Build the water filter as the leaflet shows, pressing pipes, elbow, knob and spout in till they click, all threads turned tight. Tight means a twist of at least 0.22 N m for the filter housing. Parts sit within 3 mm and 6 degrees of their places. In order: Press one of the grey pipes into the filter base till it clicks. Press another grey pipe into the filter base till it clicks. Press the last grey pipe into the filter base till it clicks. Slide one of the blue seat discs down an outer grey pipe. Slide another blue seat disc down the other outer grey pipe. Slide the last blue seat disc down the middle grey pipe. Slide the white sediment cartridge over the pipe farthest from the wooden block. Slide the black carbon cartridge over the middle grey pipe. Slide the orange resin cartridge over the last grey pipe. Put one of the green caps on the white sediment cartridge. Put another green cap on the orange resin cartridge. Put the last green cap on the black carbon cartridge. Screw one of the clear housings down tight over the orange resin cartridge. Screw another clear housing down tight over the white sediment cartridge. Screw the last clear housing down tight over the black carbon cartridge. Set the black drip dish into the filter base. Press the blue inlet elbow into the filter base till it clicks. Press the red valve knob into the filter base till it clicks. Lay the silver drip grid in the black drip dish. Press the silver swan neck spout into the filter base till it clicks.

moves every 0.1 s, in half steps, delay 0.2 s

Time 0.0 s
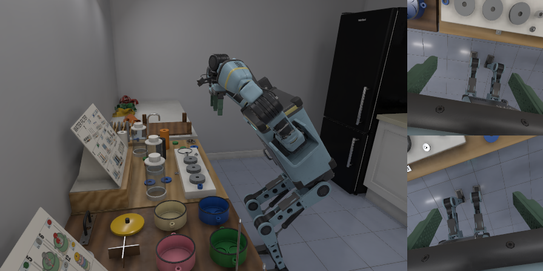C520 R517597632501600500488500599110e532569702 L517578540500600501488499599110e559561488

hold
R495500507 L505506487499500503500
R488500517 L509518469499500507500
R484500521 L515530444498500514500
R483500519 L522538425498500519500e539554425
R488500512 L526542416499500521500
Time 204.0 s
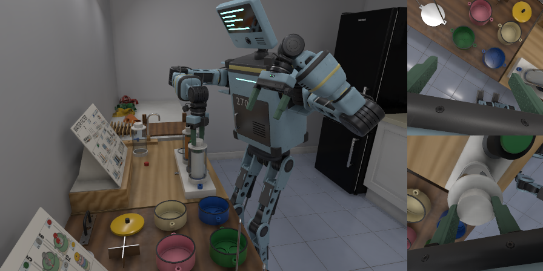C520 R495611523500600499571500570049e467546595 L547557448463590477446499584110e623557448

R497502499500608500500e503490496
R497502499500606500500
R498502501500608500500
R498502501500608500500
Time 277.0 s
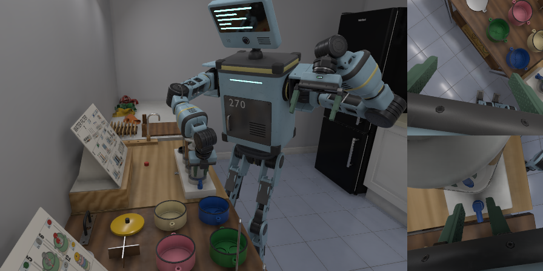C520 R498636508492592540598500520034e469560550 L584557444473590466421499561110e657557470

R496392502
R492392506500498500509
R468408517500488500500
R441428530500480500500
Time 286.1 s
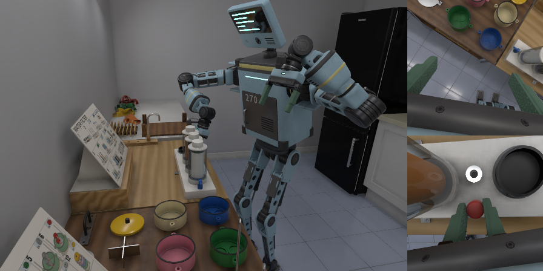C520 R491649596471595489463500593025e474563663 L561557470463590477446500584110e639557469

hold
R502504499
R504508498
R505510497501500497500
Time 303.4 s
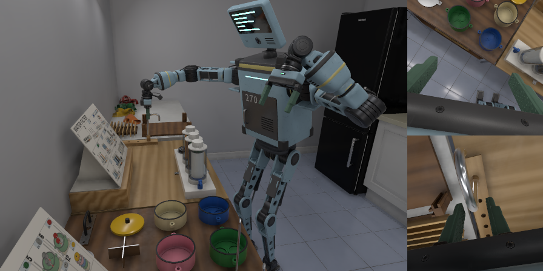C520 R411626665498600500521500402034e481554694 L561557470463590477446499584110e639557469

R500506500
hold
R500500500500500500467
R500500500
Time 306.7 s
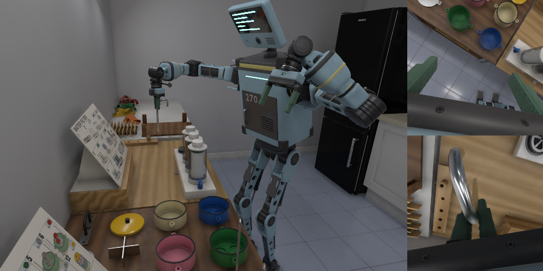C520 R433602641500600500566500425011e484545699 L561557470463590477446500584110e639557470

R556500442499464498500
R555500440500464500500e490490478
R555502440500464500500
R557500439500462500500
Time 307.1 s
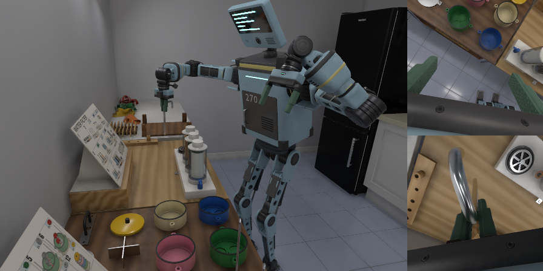C520 R447603627500600500586500450011e482545695 L561557470463590477446500584110e639557470

R557500439500462500500
R555502440500464500500
R556502442499464498500
R556500442499464498500e485490456
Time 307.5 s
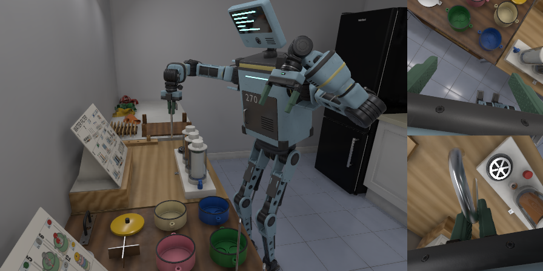C520 R459603613499600500597501476011e479544688 L561557470463590477446500584110e639557470

R557500439500462500500
R557504439500462500500
R556514442500464500500
R548526448500468500500
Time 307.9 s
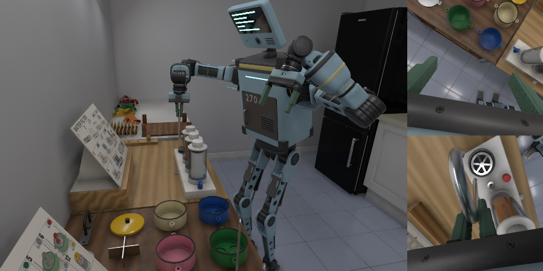C520 R471603601500600500600500504011e475543677 L561557470463590477446500584110e639557469

R530538466500478500500
R514542487
R505530497
R502510499500500500500
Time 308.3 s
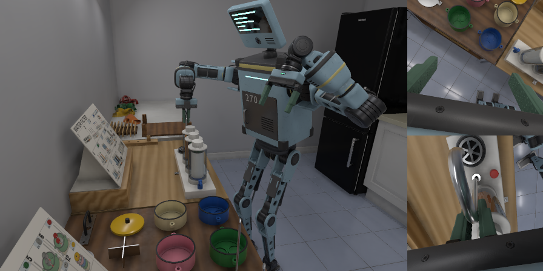C520 R479611593500600500598500520011e474546669 L561557470463590477446499584110e639557469

hold
hold
R498500501
R498504501499500498500
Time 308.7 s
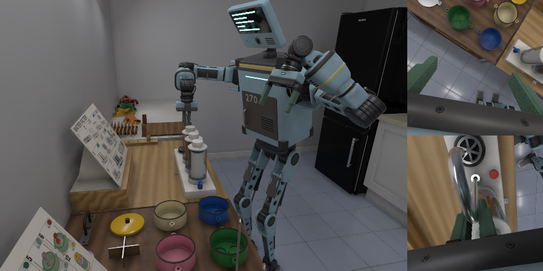C520 R479612593500600500598500520011e473546669 L561557470463590477446499584110e639557469

R498508501
R498510501499502498500
R498512501
R501512502
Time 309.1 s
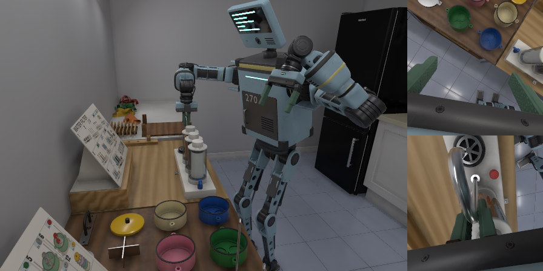C520 R479613593501600499598499520011e473547669 L561557470463590477446499584110e639557469

R501510502
R500510500
R500510500e501498497
R502510499e501498497
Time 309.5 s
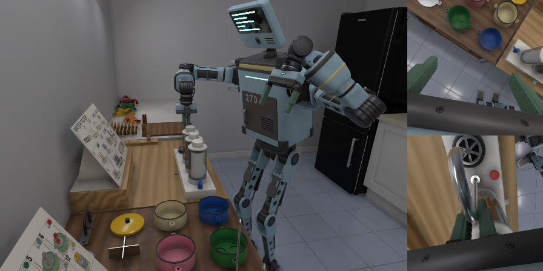C520 R478616593501600499598499519011e473549669 L561557470463590477446499584110e639557469

R500510500e499502498
R500512500
R500510500
R500508500
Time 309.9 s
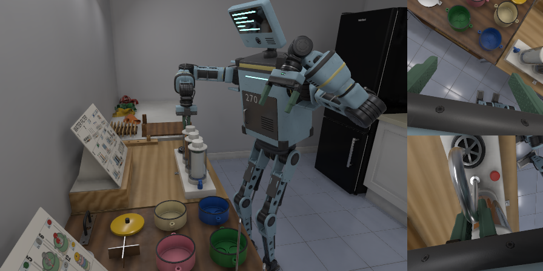C520 R479618593501600499598499520011e473549669 L561557470463590477446499584110e639557470

R500512500
R500512500
R500510500
R500510500
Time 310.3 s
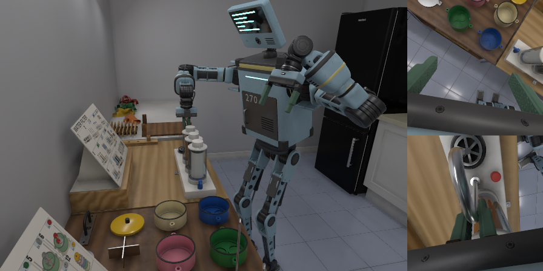C520 R479621593501600499598499520011e473550668 L561557470463590477446499584110e639557469

R500512500
R500518500
R498522501
R498526501
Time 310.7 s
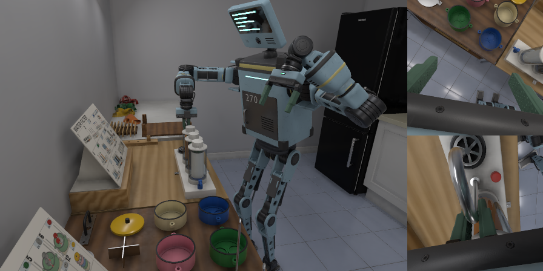C520 R479621593501600499598499520011e473550668 L562557470463590477446499584110e639557469

R498532501
R498534501
R498538501
R497502499 L495502498
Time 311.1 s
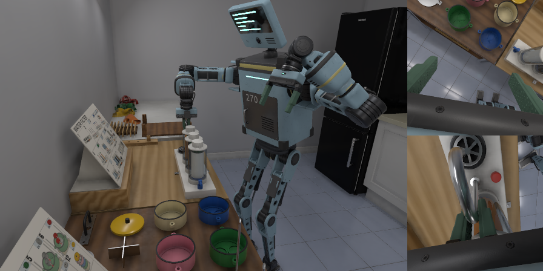C520 R479621593501600499598499520011e473551668 L562557470463590477446499584110e639557470

hold
hold
hold
hold
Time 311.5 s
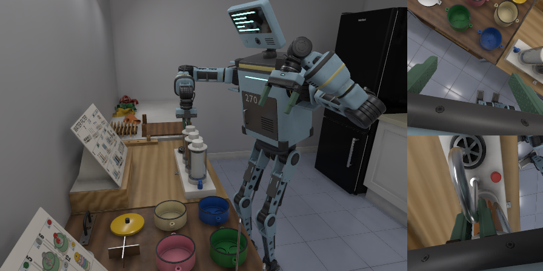C520 R479621593501600499598499520011e473551669 L561558470463590477446500584110e639557469

hold
R499502498500500500523
hold
hold
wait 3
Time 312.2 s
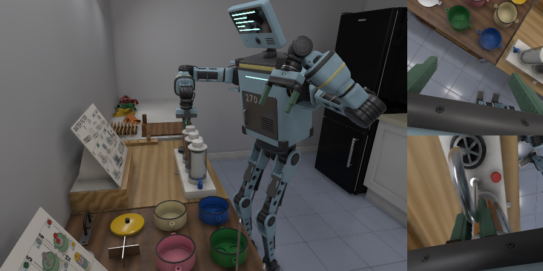C520 R479621593501600499598499520011e473551669 L561557470463590477446500584110e639557469

hold
L500500500
R501494502
R500474500
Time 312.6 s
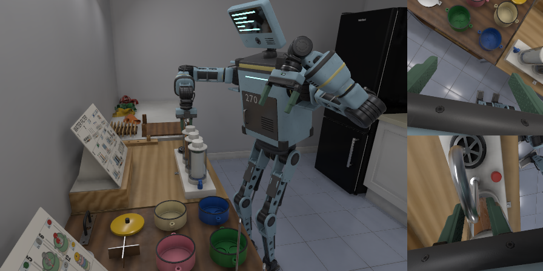C520 R479621593501600499598499520034e473551668 L561557470463590477446499584110e639557469

R500448500
R501422502
R502406508500500500536
R505410529e510456531
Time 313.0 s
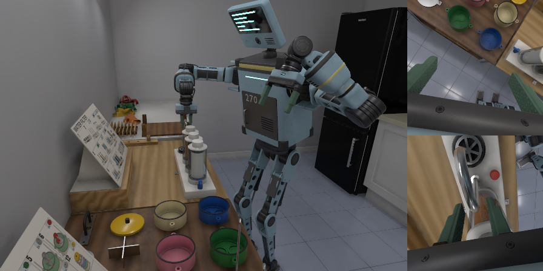C520 R478611593501600499598499520034e474546670 L561557470463590477446499584110e639557469

R507428556
R509456582
R510484599
R508496605
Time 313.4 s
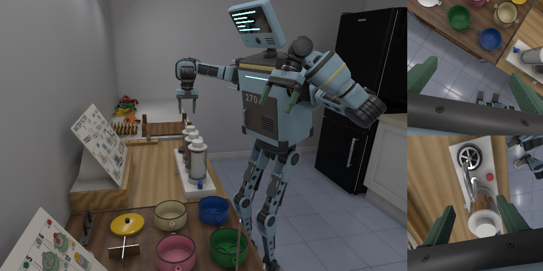C520 R480596601501600499598499520070e476540677 L561557470463590477446499584110e639557469

R509498598
R508498576
R506498553502500499500
R502500528
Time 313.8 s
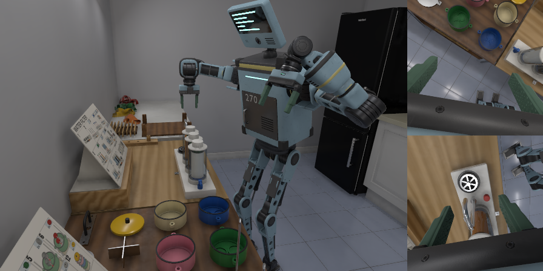C520 R482594624501600498598499520070e485543702 L561557470463590477446499584110e639557470

hold
hold
hold
hold
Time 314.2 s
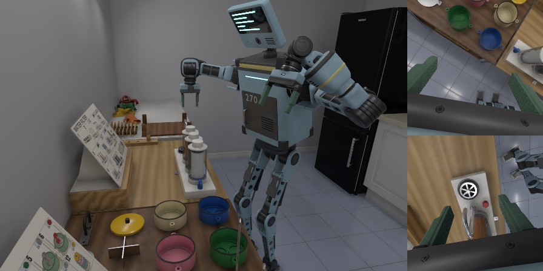C520 R482594628501600499598499520070e487544705 L561557470463590477446499584110e639557469

hold
hold
hold
hold
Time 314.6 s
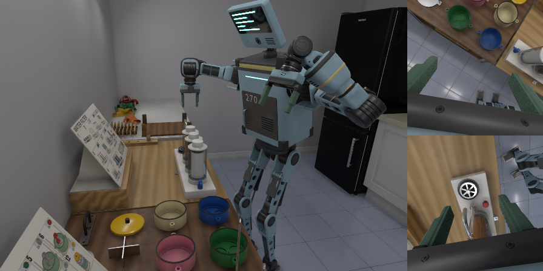C520 R482594628501600499598499520070e487544705 L561557470463590477446499584110e639557469

hold
hold
hold
hold
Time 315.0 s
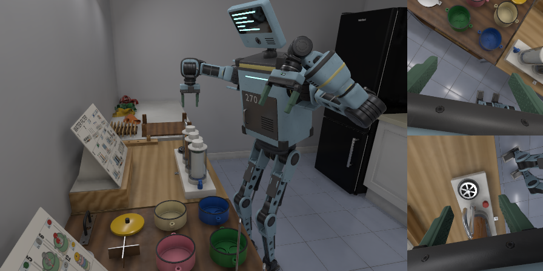C520 R482594628501600499598499520070e487544705 L561557470463590477446499584110e639557469

done
